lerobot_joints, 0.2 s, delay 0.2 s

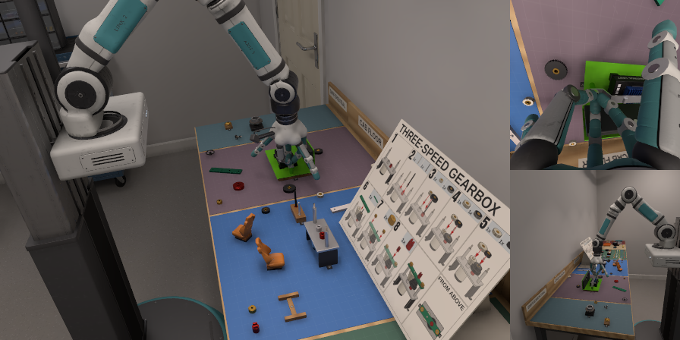R joints 1 38 113 23 28 -65, 549 40 60, 5 18 -98, 72 67 16, 1, tips 0 -8 144, 107 -35 134, 8 5 146, -4 7 146, -106 -34 135. Torso joints 772. Base. Camera 313 -1048 709, 10 85 -52, 98 -18 -11
{"j1.pos": 0.7, "j2.pos": 38.4, "j3.pos": 112.9, "j4.pos": 23.1, "j5.pos": 27.9, "j6.pos": -64.6, "grip.pos": 1, "thumb_x.pos": 0.0, "thumb_y.pos": -8.3, "thumb_z.pos": 144.0, "index_x.pos": 107.4, "index_y.pos": -34.9, "index_z.pos": 134.2, "middle_x.pos": 7.6, "middle_y.pos": 4.6, "middle_z.pos": 146.4, "ring_x.pos": -4.5, "ring_y.pos": 7.2, "ring_z.pos": 145.8, "little_x.pos": -105.6, "little_y.pos": -34.3, "little_z.pos": 134.8, "t1.pos": 772.2, "forward.pos": 0.0, "left.pos": 0.0, "turn_left.pos": 0.0}

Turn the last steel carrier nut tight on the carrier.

{"j1.pos": 0.6, "j2.pos": 40.2, "j3.pos": 112.6, "j4.pos": 24.1, "j5.pos": 26.3, "j6.pos": -29.7, "grip.pos": 0, "thumb_x.pos": 0.0, "thumb_y.pos": 0.2, "thumb_z.pos": 138.9, "index_x.pos": 103.6, "index_y.pos": -33.6, "index_z.pos": 136.5, "middle_x.pos": -1.5, "middle_y.pos": -2.0, "middle_z.pos": 139.8, "ring_x.pos": 2.1, "ring_y.pos": -2.5, "ring_z.pos": 139.6, "little_x.pos": -98.5, "little_y.pos": -32.4, "little_z.pos": 139.7, "t1.pos": 770.2, "forward.pos": 0.1, "left.pos": 0.0, "turn_left.pos": 0.0}
